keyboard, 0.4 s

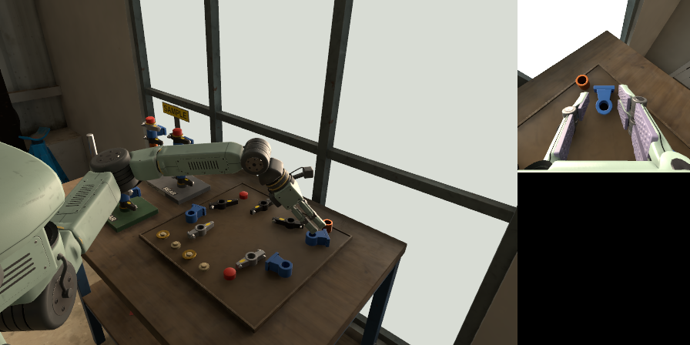R 158 534 743, 64 77 5, 8 0 -100, 48. Base. Camera 1443, 1 47 88, 100 -2 0

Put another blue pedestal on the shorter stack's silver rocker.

> f16 w1
